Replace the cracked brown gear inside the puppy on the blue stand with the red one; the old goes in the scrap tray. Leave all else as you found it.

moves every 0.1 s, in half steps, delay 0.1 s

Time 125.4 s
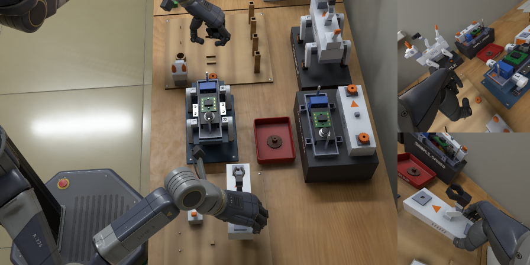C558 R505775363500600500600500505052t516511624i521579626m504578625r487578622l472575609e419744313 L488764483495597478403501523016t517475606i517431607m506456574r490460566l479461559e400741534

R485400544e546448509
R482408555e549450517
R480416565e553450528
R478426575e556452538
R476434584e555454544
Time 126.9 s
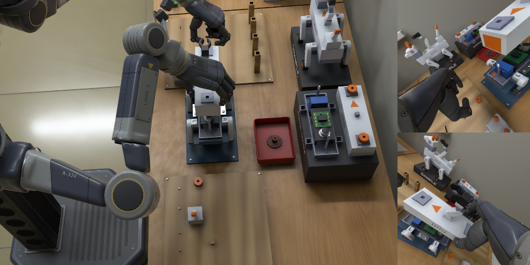C558 R488735423500600500600500506052t516511624i521579626m504578625r487578622l472575609e453714350 L488764484495597478403501523016t517475606i517431607m506456574r490460566l479461559e400741535

Rt499528495m501492498r501496500
hold
hold
hold
hold
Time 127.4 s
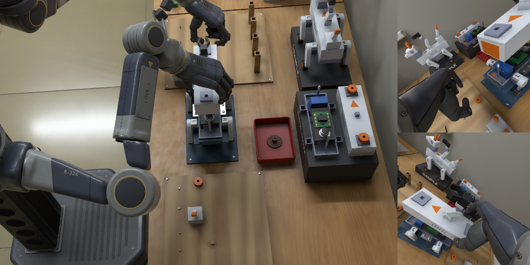C558 R488736425500600500600500506052t515511624i521579626m504579625r488578622l472575609e453715351 L488764484496597478403501523016t517475606i517431607m506456574r490460566l479461559e400741535

R497500497
hold
hold
hold
R500522496504498500500
R501546494509498500500
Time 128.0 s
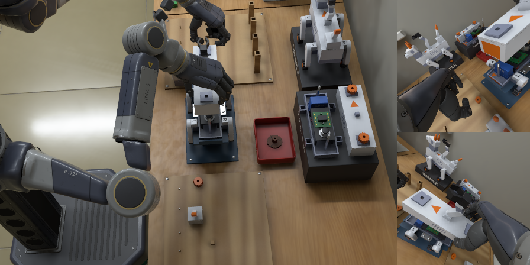C558 R488737425500600500600500506052t515511624i521579626m504579625r488578622l472575609e453715350 L488764484495597478403501523016t517475606i517431607m506456574r490460566l479461559e400741535

R500562496
R499566497e488542484
R497556501e491530491
R496540498e492522492
R496520498503500499500e495512496
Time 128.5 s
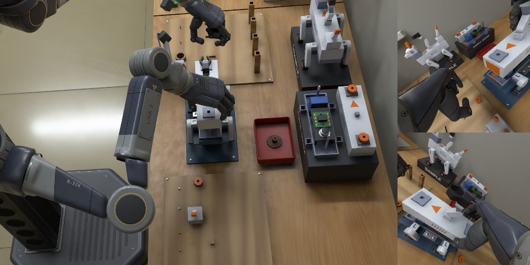C558 R488753424500600504600500507052t515511624i521579626m504579625r488578622l472575609e450726346 L488764484495597478403501523016t517475606i517431607m506456574r490460566l479461559e400741534

hold
hold
R499498497500500500500
hold
R499506497
R497512497
